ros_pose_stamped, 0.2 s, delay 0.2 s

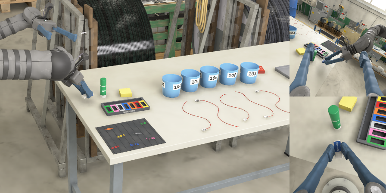R 515 244 50, 47 37 -80, 62 -79 0, 17. L 420 404 244, 55 -83 -7, -79 -55 28, 124. Camera 409 -1595 1007, 17 87 -47, 98 -17 5
right_pose: {position: {x: 0.5154, y: 0.2435, z: 0.0498}, orientation: {x: -0.897, y: -0.309, z: -0.298, w: 0.104}}
right_gripper: {position: 0.0174}
left_pose: {position: {x: 0.4202, y: 0.4040, z: 0.2440}, orientation: {x: 0.687, y: -0.250, z: 0.549, w: 0.404}}
left_gripper: {position: 0.1240}

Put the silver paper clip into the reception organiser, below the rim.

right_pose: {position: {x: 0.5627, y: 0.1453, z: 0.0618}, orientation: {x: -0.930, y: -0.234, z: -0.275, w: 0.072}}
right_gripper: {position: 0.0090}
left_pose: {position: {x: 0.4203, y: 0.4038, z: 0.2441}, orientation: {x: 0.687, y: -0.250, z: 0.549, w: 0.404}}
